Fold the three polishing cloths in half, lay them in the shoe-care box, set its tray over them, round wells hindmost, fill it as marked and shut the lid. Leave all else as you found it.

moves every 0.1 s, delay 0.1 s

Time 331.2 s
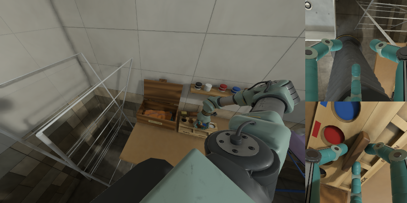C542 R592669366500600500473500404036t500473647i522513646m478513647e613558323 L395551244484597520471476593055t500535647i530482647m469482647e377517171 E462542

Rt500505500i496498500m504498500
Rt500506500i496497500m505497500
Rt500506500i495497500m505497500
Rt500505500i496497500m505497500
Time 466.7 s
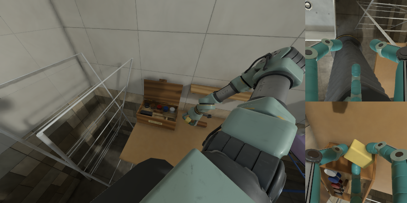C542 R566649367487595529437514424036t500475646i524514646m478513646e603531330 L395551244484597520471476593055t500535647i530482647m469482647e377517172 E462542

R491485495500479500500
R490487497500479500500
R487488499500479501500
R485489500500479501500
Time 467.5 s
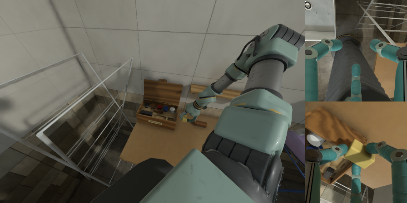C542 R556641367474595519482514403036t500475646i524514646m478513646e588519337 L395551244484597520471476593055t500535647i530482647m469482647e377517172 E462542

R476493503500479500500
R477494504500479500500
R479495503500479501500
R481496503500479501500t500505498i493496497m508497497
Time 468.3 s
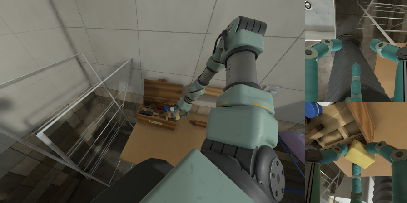C542 R542639369468595504531514406036t500476646i525514646m478513646e567516345 L395551244484597520471476593055t500535647i530482647m469482647e377517171 E462542

R490499505500479500500e480505508
R491499505500480500500e483506507
R492499506500479500500
R493499506500479500500
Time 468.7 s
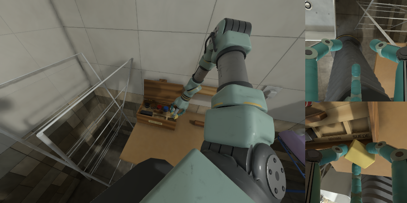C542 R539639371468595496554514417036t500476646i525514646m478513646e561518347 L395551244484597520471476593055t500535647i530482647m469482647e377517171 E462542

R494499506500479500500
R494499506500480500500
R496500505500480500500
R497500505500479501500
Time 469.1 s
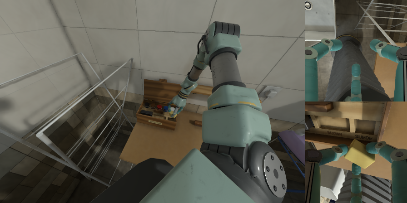C542 R537639373470595489571514431036t500476646i525514646m478513646e557519349 L395551244484597520471476593055t500535647i530482647m469482647e377517171 E462542

R499502504501479501500
R500504504501480500500
R501507504500481500500e494514506
R501508504500483500500i491497497
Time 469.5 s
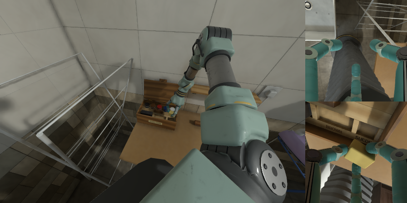C542 R536640375474595481587514453036t500476646i525514646m478513646e553523351 L395551244484597520471476593055t500535647i530482647m469482647e377517171 E462542

R501507503500487500500
R501506501500490500500
R500508500
R500512500
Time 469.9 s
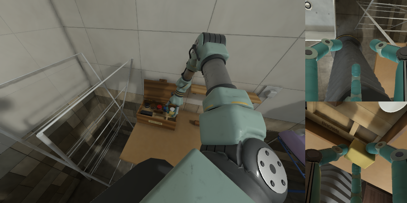C542 R536643376478595477593514467036t500476646i524514646m478513646e552528353 L395551244484597520471476593055t500535647i530482647m469482647e377517171 E462542

R500515499
R501515499
R501514499
R501511499
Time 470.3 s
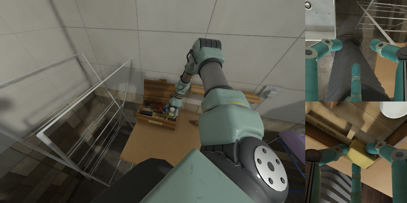C542 R536649376478595476594514468036t500476646i524514646m478513646e552533354 L395551244484597520471476593055t500535647i530482647m469482647e377517171 E462542

R500508498e508510501
R500504499e512508500
hold
hold
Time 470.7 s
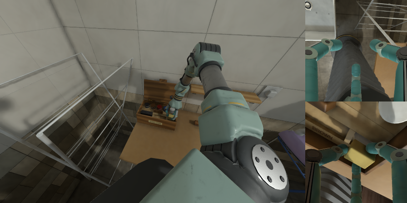C542 R536652376478595477594514468036t500476646i524514646m478513646e555535354 L395551244484597520471476593055t500535647i530482647m469482647e377517171 E462542

R500499499
hold
hold
hold
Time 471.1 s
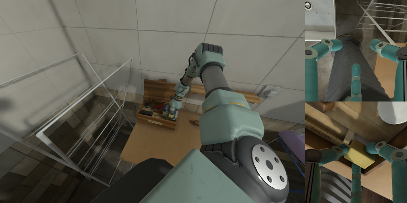C542 R536652376478595477594514468036t500476646i524514646m478513646e555535354 L395551244484597520471476593055t500535647i530482647m469482647e377517171 E462542

hold
hold
R500498499
R499498499
R498498498
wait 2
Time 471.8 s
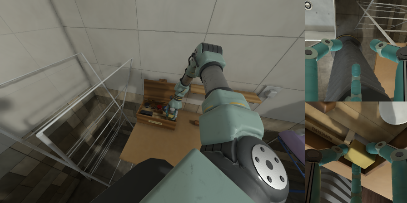C542 R535652376478595477594514468036t500476646i524514646m478513646e554535354 L395551244484597520471476593055t500535647i530482647m469482647e377517171 E462542

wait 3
R500500499 L501500499
R500501499 L500501499
R500502499e500505500 L500503498e500504502
R501503499e500506500 L500504498e500505501
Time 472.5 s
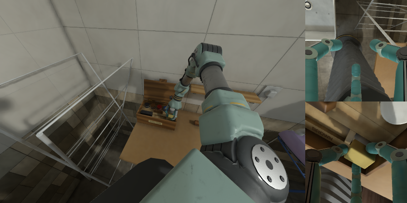C542 R535652376478595477594514468036t500476646i524514646m478513646e554536355 L395551244484597520471476593055t500535647i530482647m469482647e377517171 E462542

R501504499 L501504498e500506502
R501503499 L501503499e500505502
R500503499 L501503499
R500503499 L500504499
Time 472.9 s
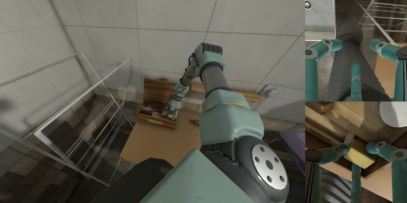C542 R535652376478595477594514468036t500476646i524514646m478513646e555535354 L395551244484597520471476593055t500535647i530482647m469482647e377517171 E462542

R500502499e498505500 L500503498e499504502
R500502499 L500503498
hold
hold
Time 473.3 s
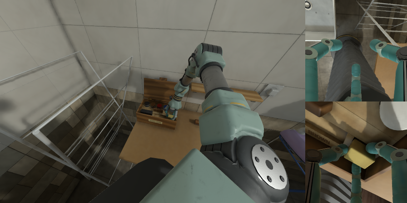C542 R535652376478595477594514468035t500476646i524514646m478513646e555535354 L395551244484597520471476593055t500535647i530482647m469482647e377517171 E462542

R501499498t500503499i491498497m506496497 L501499499
hold
hold
hold
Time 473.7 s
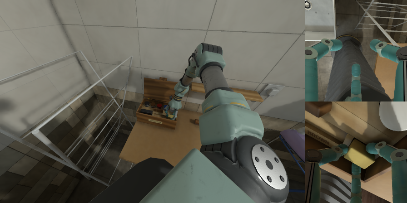C542 R535652376478595477594514468036t500476646i524514646m478512646e555536354 L395551244484597520471476593055t500535647i530482647m469482647e377517171 E462542

hold
R501498499
hold
R501498500
Ri492497497m507498498
hold
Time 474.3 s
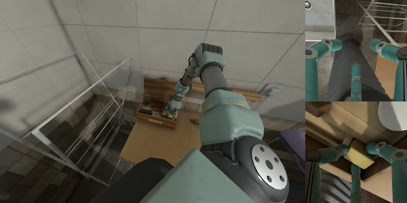C542 R536652376478595477594514468036t500476646i524515646m478512646e555536354 L395551244484597520471476593055t500535647i530482647m469482647e377517171 E462542

hold
hold
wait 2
Rt500504499i492496497m509497497
hold
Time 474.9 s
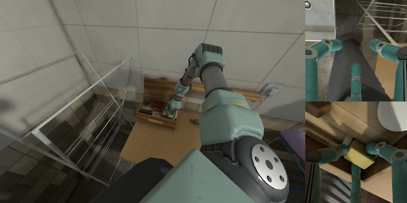C542 R536652377478595477594514468036t500476646i524514646m478513646e555536355 L395551244484597520471476593055t500535647i530482647m469482647e377517171 E462542

hold
Rt500502500i496498499m504498499
Rt500500499i500501500m500499500
Rt500498500i501501500m498501500
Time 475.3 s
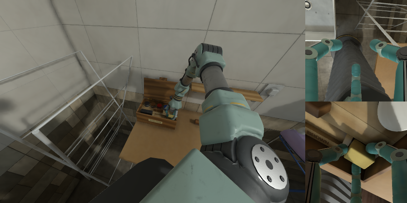C542 R536652377478595477594514468037t500475646i525514646m477513646e555536355 L395551244484597520471476593055t500535647i530482647m469482647e377517171 E462542

Rt500498500i501501500m498501500
hold
Rt500499500
Ri499500500
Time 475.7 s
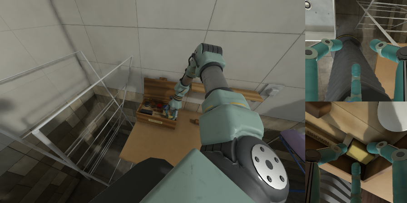C542 R536652377478595477594514468039t500473646i525515646m476514646e555536355 L395551244484597520471476593055t500535647i530482647m469482647e377517171 E462542

hold
Ri499499500
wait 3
R500495499i499500500
R500489499t500501500m501500500
R500479500t500499500e491484497
R501471500e488477495
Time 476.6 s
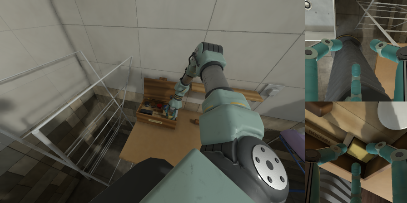C542 R536650377478595477594514468039t500473646i524514646m476514646e555535354 L395551244484597520471476593055t500535647i530482647m469482647e377517171 E462542

R501466500m499500500
R502465499501502499500t500498500i501500500m498501500
R503470496502506497500i502500500
R505477494504512494500t500498500i502501500m498501500
